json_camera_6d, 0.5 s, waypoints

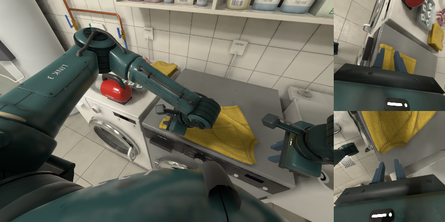R 318 125 368, 16 43 89, 47 -82 31, 27. L 4 30 489, -41 12 90, 35 -89 28, 26. Base. Head 18 47. Camera 466, 0 -68 -74
{"right": {"position": [0.318, 0.125, 0.368], "rotation": [-0.864, -0.370, 0.340, 0.475, -0.823, 0.311], "gripper": 0.027}, "left": {"position": [0.004, 0.030, 0.489], "rotation": [-0.840, -0.434, -0.327, 0.353, -0.893, 0.278], "gripper": 0.026}, "base": [0.000, 0.000, 0.000], "head": [0.310, 0.826]}

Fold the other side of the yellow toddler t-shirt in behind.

{"right": {"position": [0.320, 0.115, 0.382], "rotation": [-0.860, -0.389, 0.331, 0.491, -0.808, 0.325], "gripper": 0.045}, "left": {"position": [0.009, 0.024, 0.499], "rotation": [-0.854, -0.429, -0.293, 0.346, -0.890, 0.296], "gripper": 0.044}, "base": [0.000, 0.000, 0.000], "head": [0.310, 0.826]}
